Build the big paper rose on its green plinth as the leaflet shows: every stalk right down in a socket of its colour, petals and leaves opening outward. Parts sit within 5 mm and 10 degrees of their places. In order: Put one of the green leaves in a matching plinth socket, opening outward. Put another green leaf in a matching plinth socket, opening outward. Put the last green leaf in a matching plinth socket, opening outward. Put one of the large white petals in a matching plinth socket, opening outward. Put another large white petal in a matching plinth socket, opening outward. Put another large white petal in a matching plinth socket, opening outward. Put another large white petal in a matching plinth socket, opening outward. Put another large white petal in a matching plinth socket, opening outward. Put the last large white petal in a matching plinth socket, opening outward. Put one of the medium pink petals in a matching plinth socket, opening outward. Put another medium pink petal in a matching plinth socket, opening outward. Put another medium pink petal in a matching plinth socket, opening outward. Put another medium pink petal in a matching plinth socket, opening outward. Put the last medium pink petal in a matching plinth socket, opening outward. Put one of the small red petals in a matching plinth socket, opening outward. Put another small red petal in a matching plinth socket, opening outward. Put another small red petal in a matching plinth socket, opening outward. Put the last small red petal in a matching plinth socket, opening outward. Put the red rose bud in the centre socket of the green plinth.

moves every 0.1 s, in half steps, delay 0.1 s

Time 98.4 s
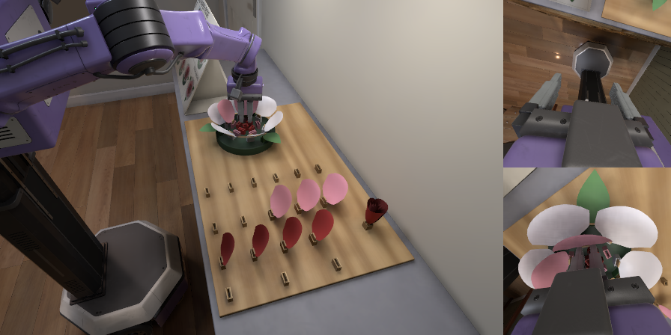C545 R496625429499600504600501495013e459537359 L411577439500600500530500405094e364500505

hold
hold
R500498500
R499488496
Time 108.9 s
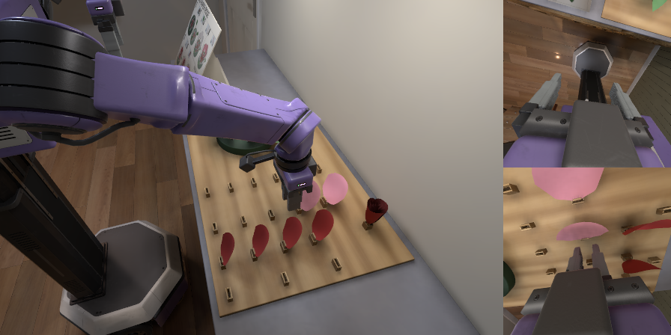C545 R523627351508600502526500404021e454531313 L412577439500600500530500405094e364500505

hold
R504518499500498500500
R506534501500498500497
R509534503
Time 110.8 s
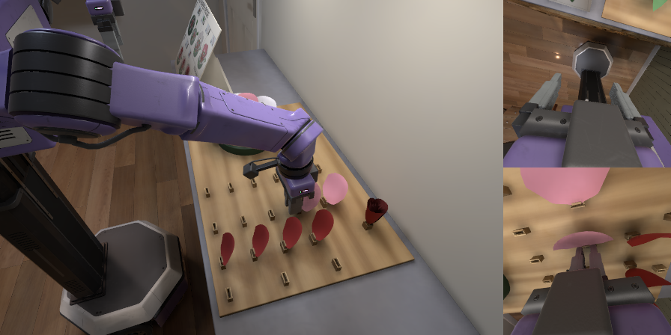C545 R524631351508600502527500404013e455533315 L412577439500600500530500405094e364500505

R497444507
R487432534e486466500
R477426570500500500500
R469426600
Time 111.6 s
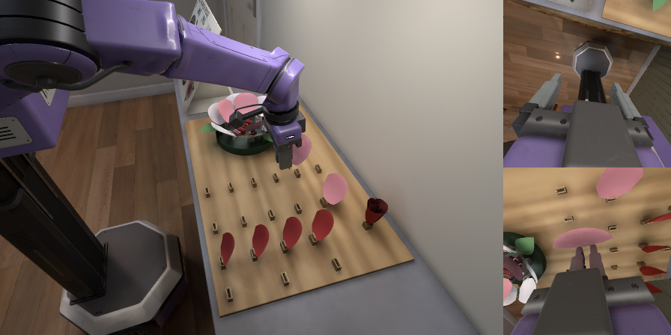C545 R517610373512599503527499404013e452519324 L412577439500600500530500405094e364500505

R463456625
R461464628e498480579
R460470630e499488581
R458486630502500498500e499498585
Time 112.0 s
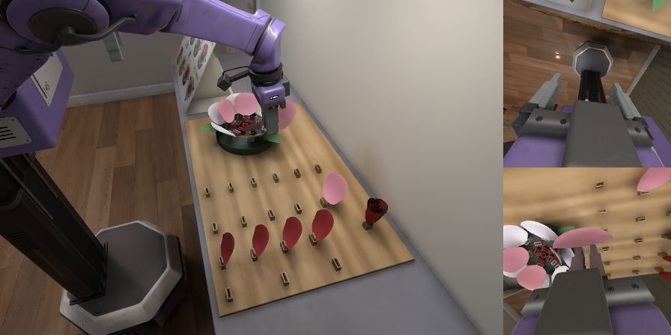C545 R511602395512599503527500404013e452515338 L412577439500600500530500405094e364499505

R459504628e498506591
R464536619e502522591
R470562604e507538586
R479580572e510544565
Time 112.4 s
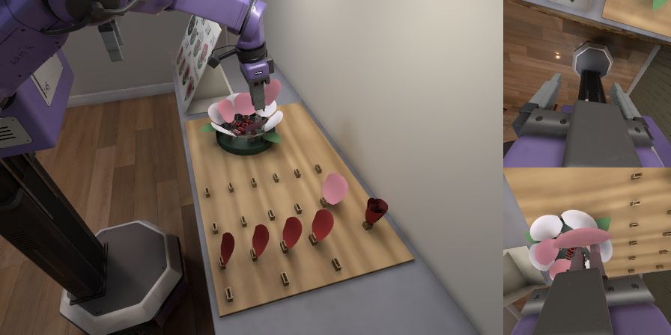C545 R504604417513599503527500404013e452518354 L412577439500600500530500405094e364500505

R488580540e511542543
R496556513
R500528500
hold
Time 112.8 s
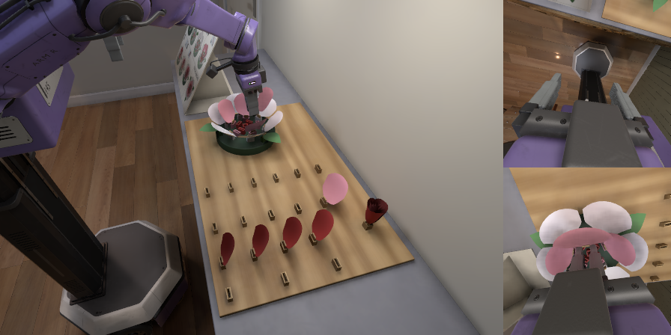C545 R501616424513599504527500404013e453523359 L412577439500600500530500405094e364500505

hold
hold
R500514500496500499500
R502528500493500497500
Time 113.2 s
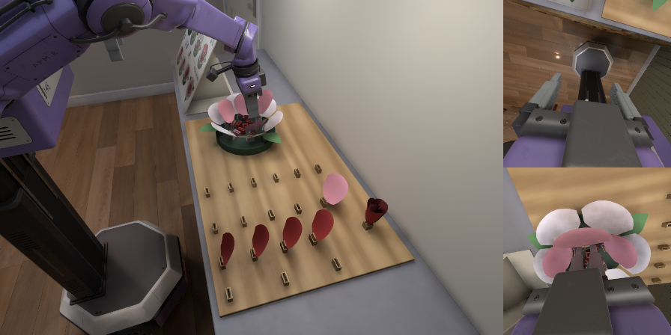C545 R501616424513599504527500404013e453524360 L412577439500600500530500405094e364500505

R500538498
R500538500496500501500
R500532498496500511500
R498526500493500519500
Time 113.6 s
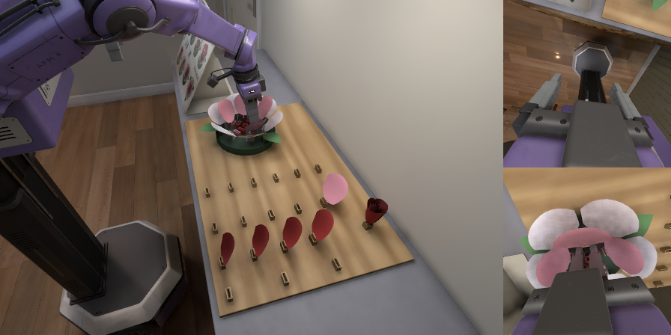C545 R502622424513599501527497404013e454527363 L412577439500600500530500405094e364500505

R500516500495500519500
hold
hold
hold
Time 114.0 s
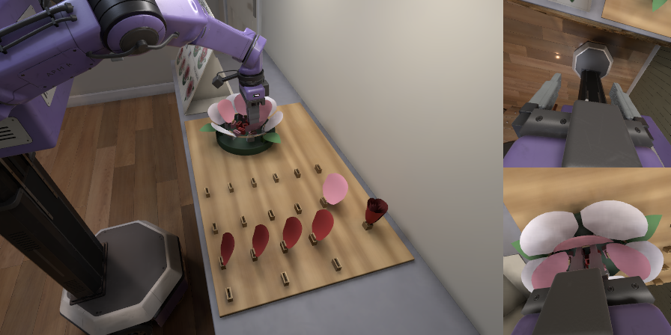C545 R501624424504600498527497404013e455532364 L412577439500600500530500405094e364500505

hold
R500502500
R500500500500500500510
R500500500500500500508
R500500500
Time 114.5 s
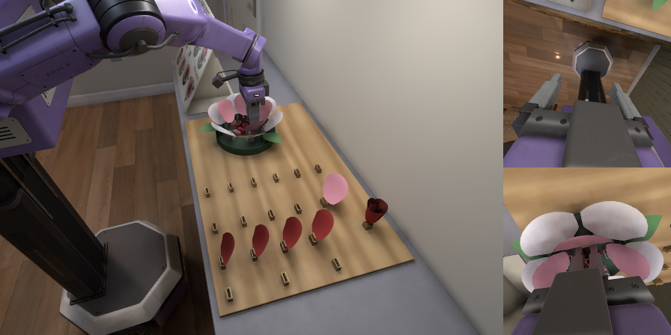C545 R501624424504600498527497404023e455532364 L412577439500600500530500405094e364500505

hold
R500498498
R496488499
R495470497
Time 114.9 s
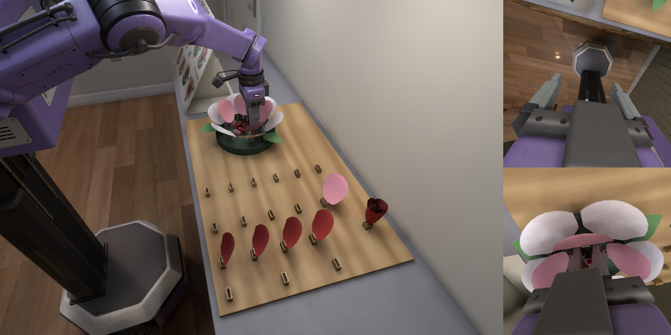C545 R501624424504600498527497404021e455531364 L412577439500600500530500405094e364500505

R500436488e494464477
R508410476e492452463
R525404452e496452446
R539418427e498462438
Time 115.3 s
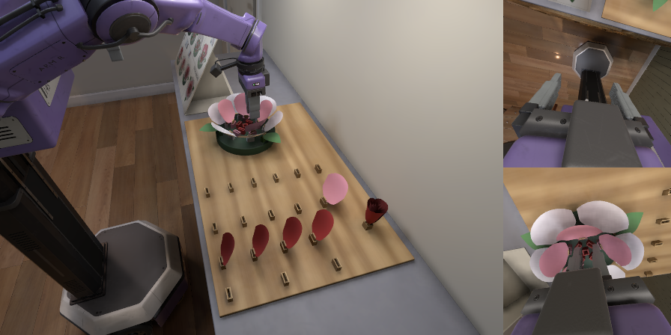C545 R502611420505600498527497404021e454524358 L412577439500600500530500405094e364500505

R552446407502500500500
R557470396
R560492391502500498500
R560504389
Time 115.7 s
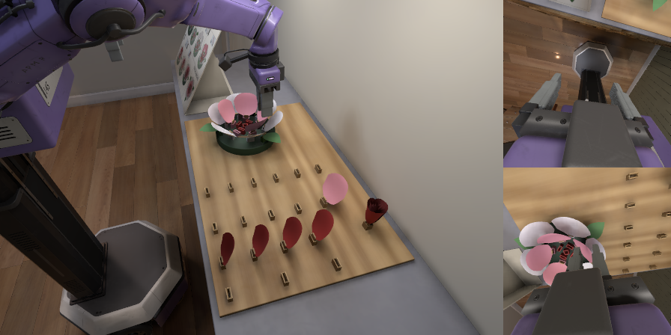C545 R512604403505600500527498404021e455521346 L412577439500600500530500405094e364500505

R560516389e512520435
R560524389502502498500
R560534391
R560538393
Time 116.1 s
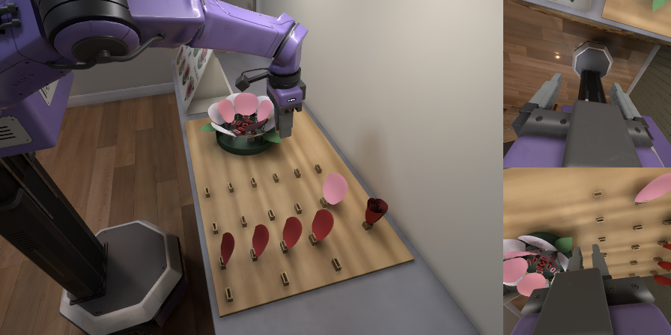C545 R522608384506600501526499404021e457525335 L412577439500600500530500405094e364500505

R559544396
R555548398502500498500
R553556401e513554464
R550562407e511560470
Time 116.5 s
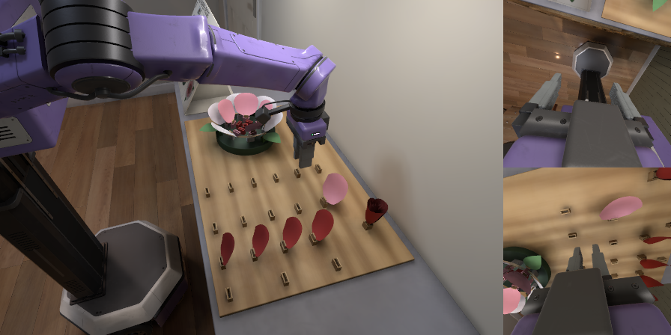C545 R532616367507600502526500404021e459532328 L412577439500600500530500405094e364500505

R543564422
R531558442500500498500
R518538471
R508518489
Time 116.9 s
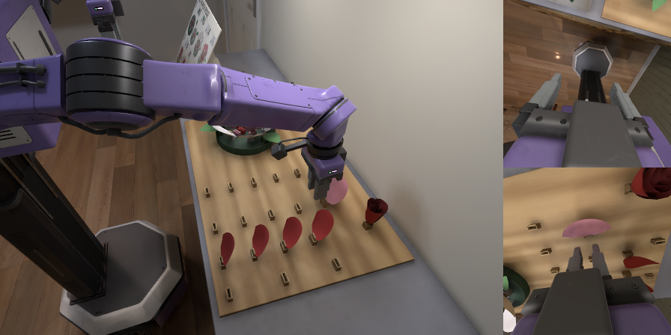C545 R538626355507600502527500404021e461541327 L412577439500600500530500405094e364500505

hold
hold
hold
R502518502
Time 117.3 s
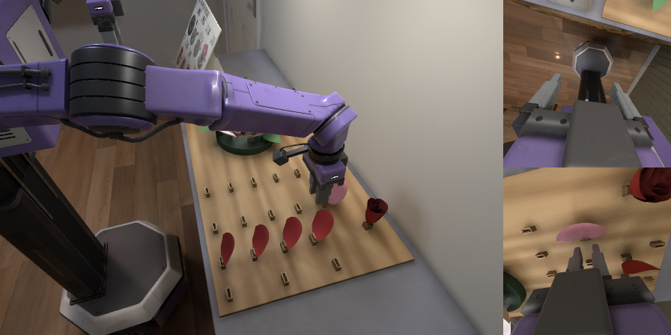C545 R539626355508600502527500404021e461542327 L412577439500600500530500405094e364500505

R505534503502500500497
R507534503
R509520503
R508506501
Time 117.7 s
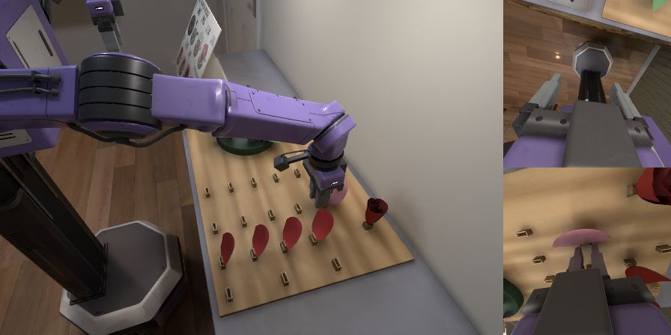C545 R540631355507600503526501404018e462545328 L412577439500600500530500405094e364500505

hold
hold
R502500500500500500496
hold
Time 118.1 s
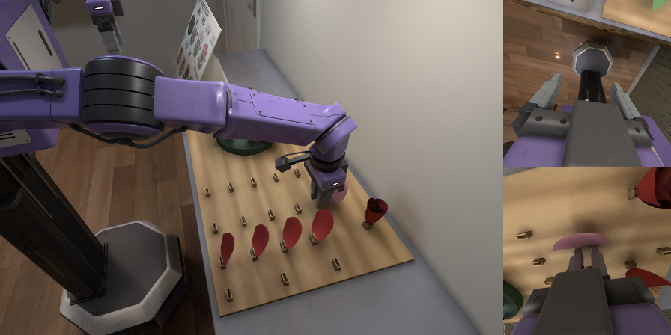C545 R540632355507600503527500404016e462546329 L412577439500600500530500405094e364500505

R502500500500500498496
hold
R502500500500500498496
hold
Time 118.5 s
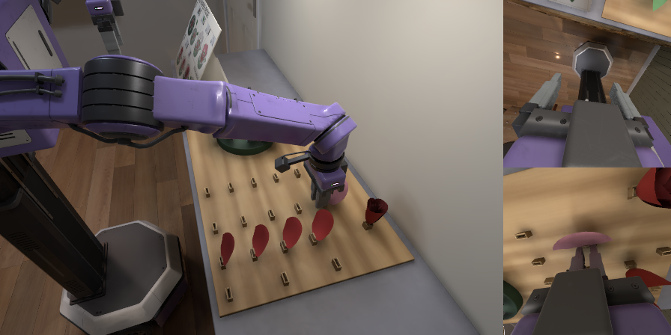C545 R540632355508600502527500404013e462546329 L412577439500600500530500405094e364500505

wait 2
R502488500501500496500
R500476500503500493500
R500458500
R496444503501496496500
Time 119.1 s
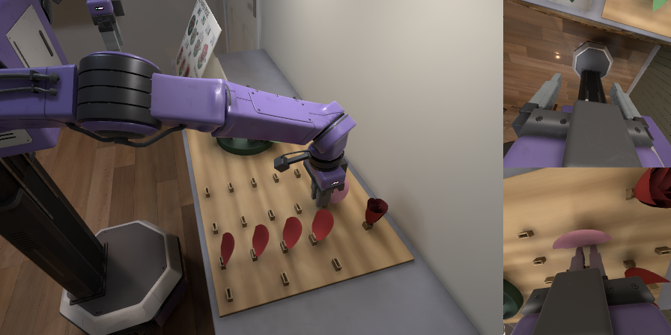C545 R540628355511599504527501404013e461542326 L412577439500600500530500405094e364500505

R486434516500474498500
R475428532500448500500
R467434546500426500500e486468476
R462444553500416500500e488480478
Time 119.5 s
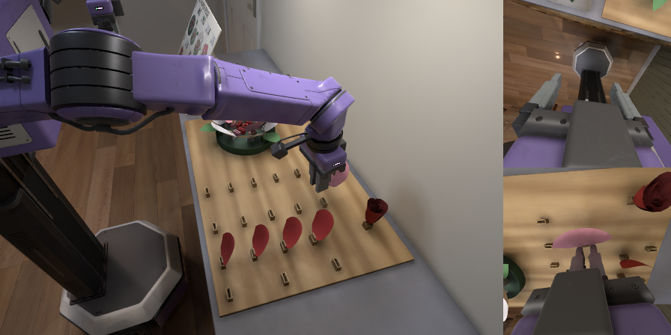C545 R537617360511599506549500413013e459535323 L412577439500600500530500405094e364500505

R460458553500412500500e493490483
R460464553500412500500e496492490
R460470553500412502500e497496494
R460472555500412500500e500500498 L500500500
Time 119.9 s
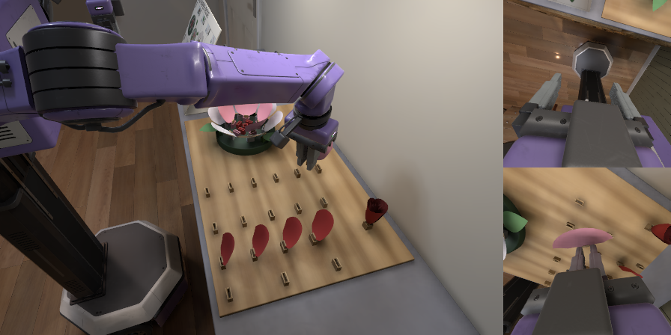C545 R530610369506599510587500450013e457533320 L412577439500600500530500405094e364500505

R460474553500412500500
R460478553500412500500
R459478551500412502500
R457482551500412502500
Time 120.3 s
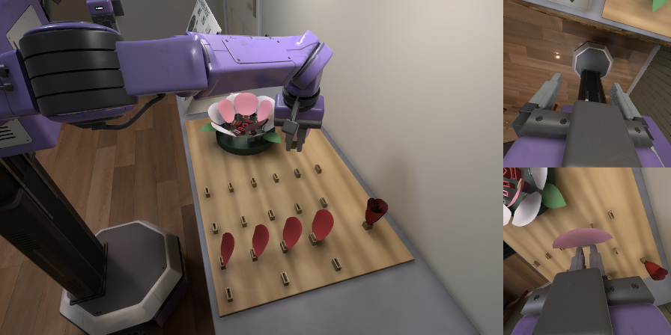C545 R523606378500599512600500501013e458534321 L412577439500600500530500405094e364500505

R457484551500412502500
R459484551502412500500e506508515
R459486551502412500500e507510517
R459488549502414500500e507510519
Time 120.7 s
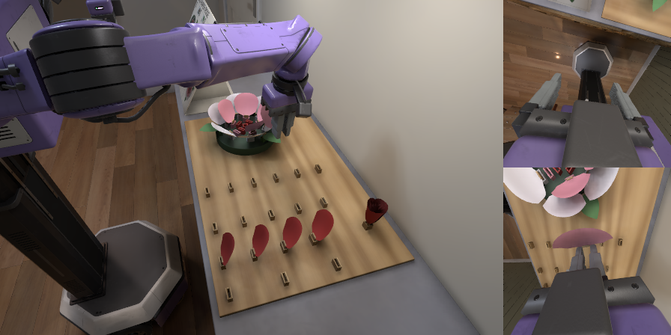C545 R516603387494599511586500552013e459534324 L412577439500600500530500405094e364499505

R459490549500414500500e508510527
R461490551500412500500e509510533
R461494551500412502500e507512533
R461496551500412502500e508512535
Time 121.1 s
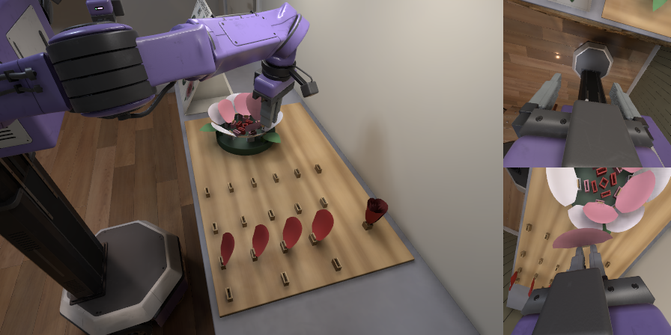C545 R509601395489599506548500588013e460536329 L412577439500600500530500405094e364500505

R461500549500414502500e506510536
R461502547500412500500e506510536
R461504547500412500500e506514538
R461508549500412500500e506518538
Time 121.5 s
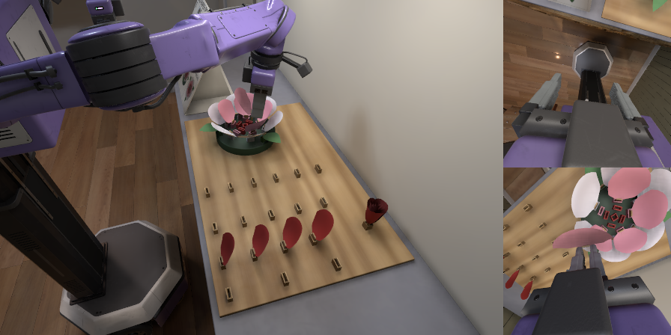C545 R502601404487599499497500600013e461538336 L412577439500600500530500405094e364500505

R463514548500414500500e506522540
R463522550500414500500
R465536548500412500500
R465550546500416502500
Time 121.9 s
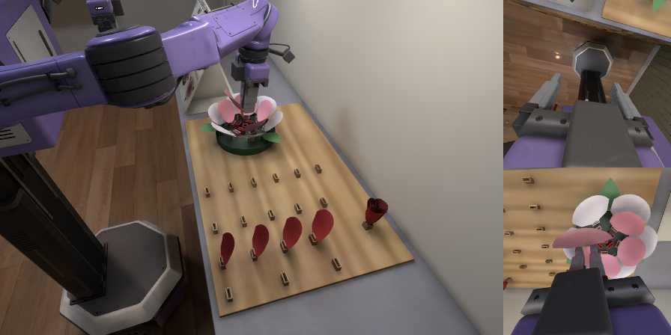C545 R496605412489599492447500585013e462542343 L412577439500600500530500405094e364499505

R473564537500434500500
R482568525502456500500
R492550511502478500500e504538510
R497526505e503524504
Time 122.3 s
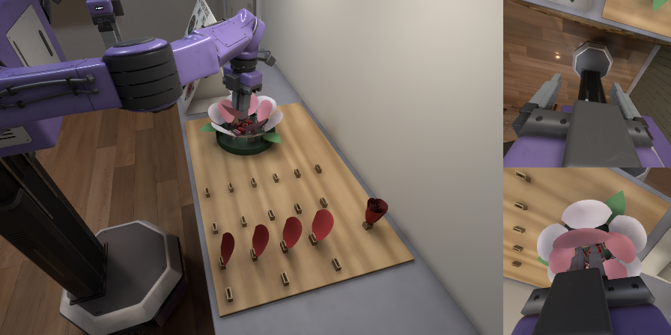C545 R492616418491599489423500563013e463549347 L412577439500600500530500405094e364499505

Re500508498
hold
hold
hold
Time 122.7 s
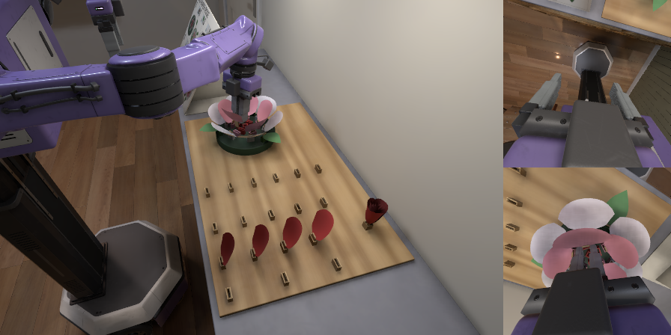C545 R492616418492599490422500563013e463550347 L412577439500600500530500405094e364500505

R498514498496498503500
R498530498497498507500
R498540498497498507500
R500538500500500502500
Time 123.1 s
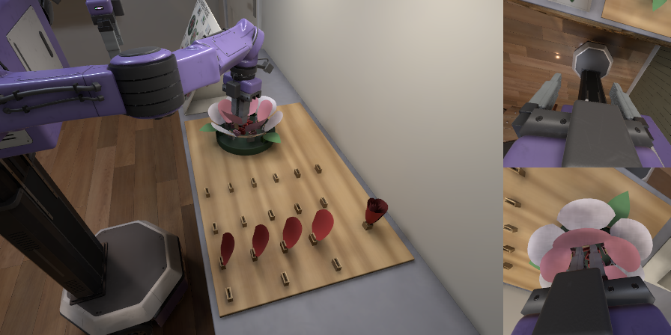C545 R492620417489599488422499562013e462552349 L412577439500600500530500405094e364500505

R500532500511500490500
R500524500520500483500
R500512500520500485500
hold
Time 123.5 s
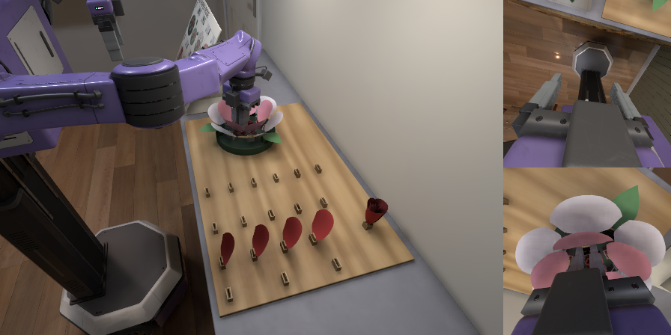C545 R492624418496600497422499562013e463553343 L411577439500600500530500405094e364500505

hold
hold
hold
hold
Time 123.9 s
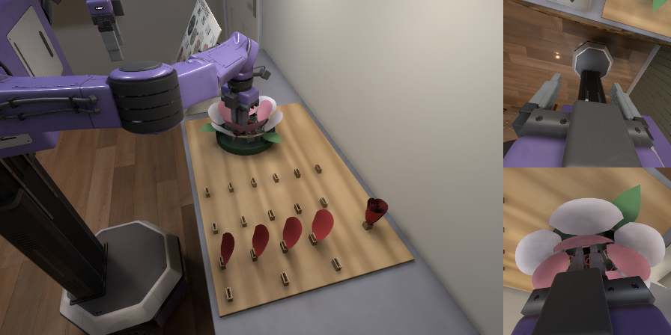C545 R492624418497600497422499562013e463553342 L412577439500600500530500405094e364500505

R500500500500500500510
R500500500500500500508
hold
hold
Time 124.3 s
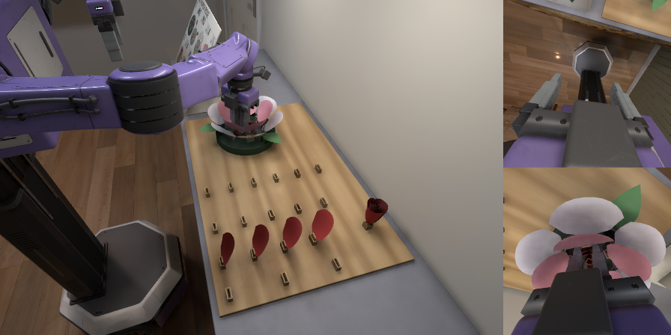C545 R492625418497600498422499562021e463553342 L412577439500600500530500405094e364500505

R500498500
R502488502
R505470503e500492502
R505436491500508498497e500474488
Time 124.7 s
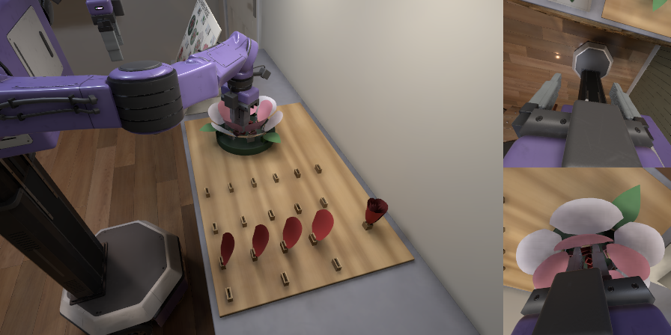C545 R492623418497600498422499562021e463553342 L412577439500600500530500405094e364500505

R502408473498520498500
R503400441497540496500
R501410413495556495500
R503432388493570493500
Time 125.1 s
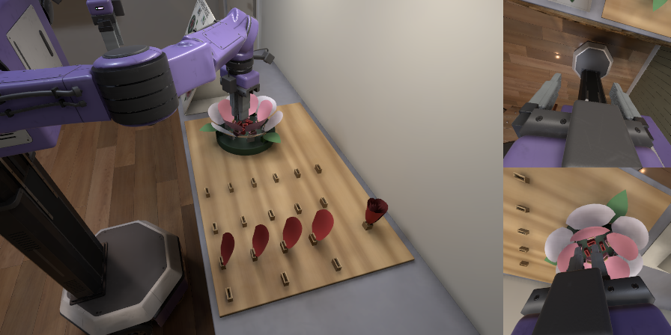C545 R493607410499600497435501576018e462543334 L412577439500600500530500405094e364500505

R503452374489578494500e475454405
R504470368487582496500
R501480364488584498500
R501490364488586498500
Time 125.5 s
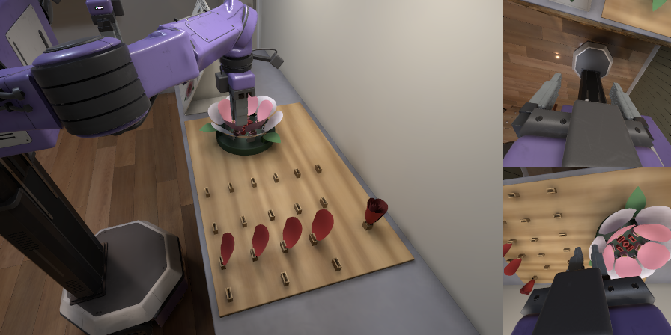C545 R493600388500600492476508597018e457536317 L412577439500600500530500405094e364499505

R499496363488588500500
R499504365486588502500e460492425
R499508365486586504500e458500428
R499512365485586504500e459508434
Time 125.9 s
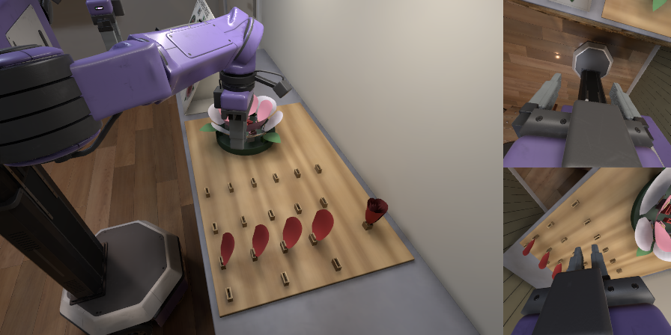C545 R493600365494599487527514595018e450534303 L412577439500600500530500405094e364500505

R497516365487586506500
R495520367487586506500
R496524369487586508500
R496528371489584510500
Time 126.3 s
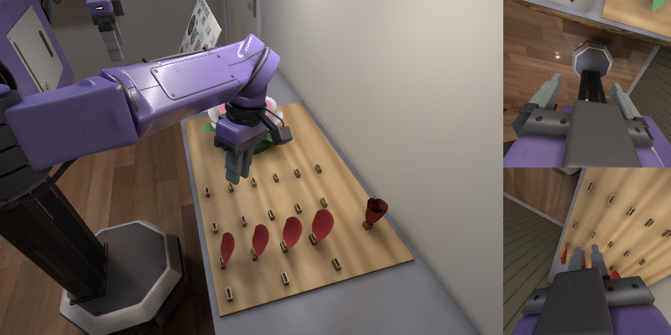C545 R493603342484598485569522569018e442536293 L412577439500600500530500405094e364500505

R499532375492582511500
R497534393493570509500
R497534415493556507500
R498524450495534505500
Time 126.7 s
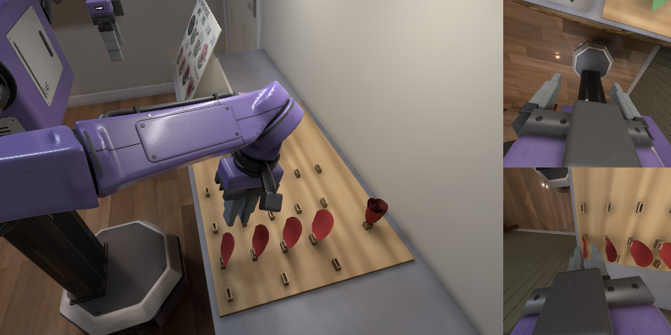C545 R492609323473596491590528532018e436540286 L412577439500600500530500405094e364500505

hold
hold
hold
hold
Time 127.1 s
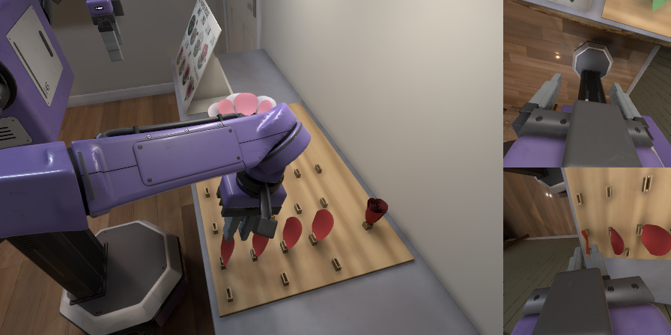C545 R492610320471595492592530525018e436540285 L412577439500600500530500405094e364500505

hold
R496500499 B502500500
R490500498 B504500500
R485500494e485516484 B508500500
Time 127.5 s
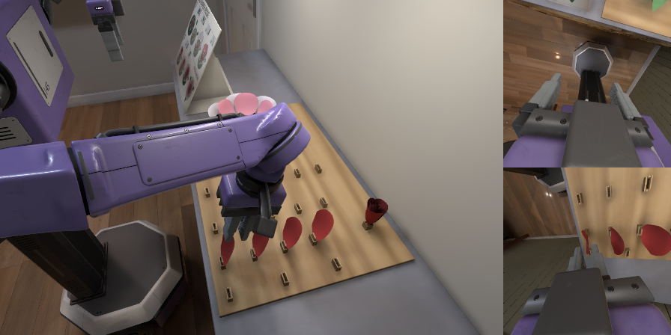C545 R492610320471596492592530525018e436540285 L412577439500600500530500405094e364500505

R479500493 B510500500
R474500492 B513500500
R470500490 B514500500
R468500489 B516500499
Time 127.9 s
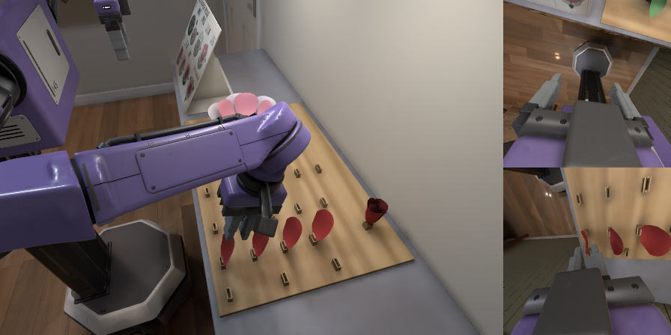C545 R493610321472596492592529526018e437543283 L417577441500600500530500405094e369500506

R466500491 B515500499
R468500489 B515500499
R470500492 B513500500
R474500492 B511500500
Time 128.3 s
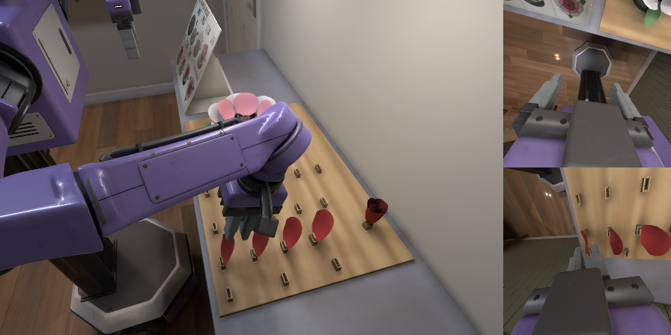C545 R493610320472596492592529525018e437547281 L423577443500600500530500405094e375500508

R479500495 B508500500
B505500500
hold
hold
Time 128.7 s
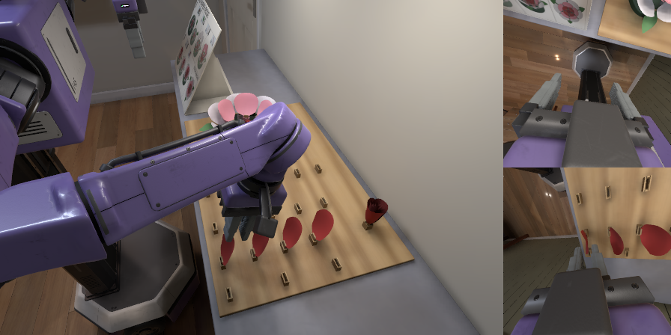C545 R493611320471596492592530525018e437549280 L425577443500600500530500405094e377500509

R489522498
R483542497500500500496
R481550497
R488538498
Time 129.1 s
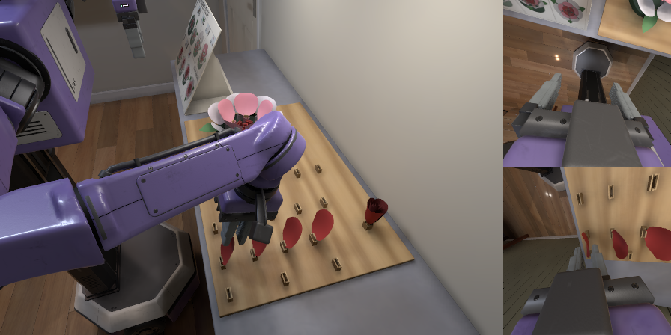C545 R490616320471595492592530525014e436551279 L425577443500600500530500405094e377500509

R494522499500500500497
hold
hold
R500500500500500500497
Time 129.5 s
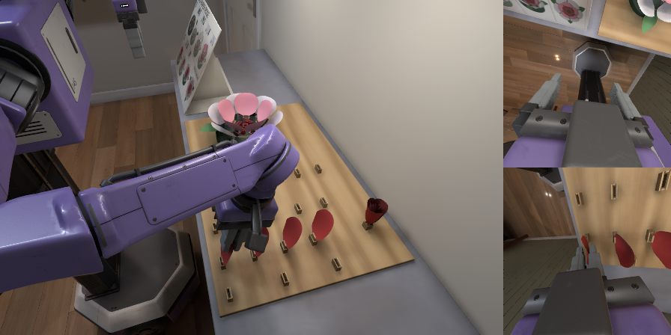C545 R489619320471595492592530525011e436551279 L425577443500600500530500405094e377500509

hold
R500500500500500500497
hold
hold
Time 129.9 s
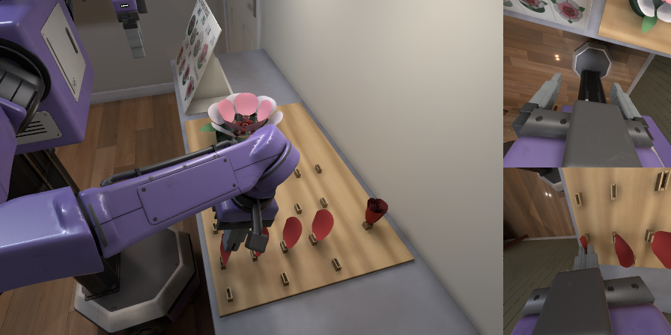C545 R490619320471595492592530525003e436551279 L425577443500600500530500405094e377500509

hold
R500488500
R500476500500500500506
R500460500
R499448506500504500500
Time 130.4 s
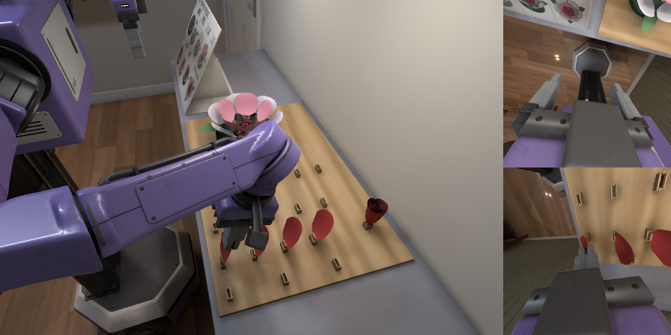C545 R490616320471595492592530525003e435552279 L425577443500600500530500405094e377500509

R498438541500528500500
R498432579500554500500
R497434610500576500500
R497440624500584500500
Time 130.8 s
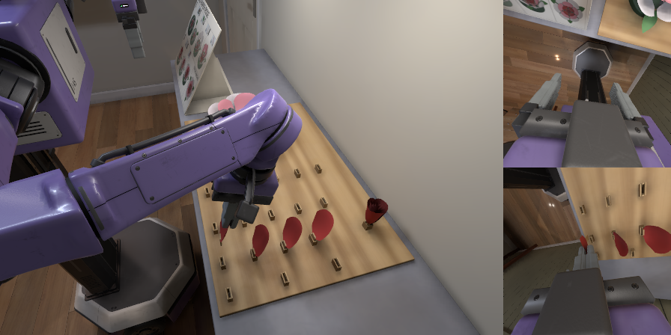C545 R489604330471596499596529501003e438547281 L425577443500600500530500405094e377500509

R497448626502588500500
R497452626502590500500
R499456626502590500500
R501460625502590500500e527456532
